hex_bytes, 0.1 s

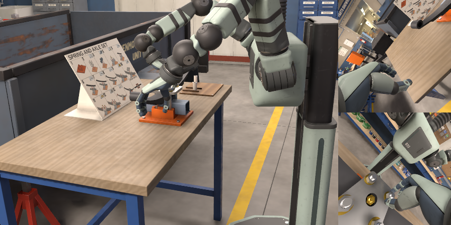R -12 447 1537, 3 100 -1, 90 -3 -43, 8, tips 13 25 105, 13 53 105, 5 36 63, -8 34 55. L -50 390 1096, 0 100 1, 94 0 -34, 40, tips 37 -22 103, 17 -75 105, 6 -75 107, -11 -74 102. Base. Camera 1388, -1 34 94, 100 3 0

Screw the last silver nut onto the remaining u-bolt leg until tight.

7FD8017F88007ECA8BFFF80183A7E58027BD7E3800800800800800800800800800800800800813800800800800800800800800800800800800800800800
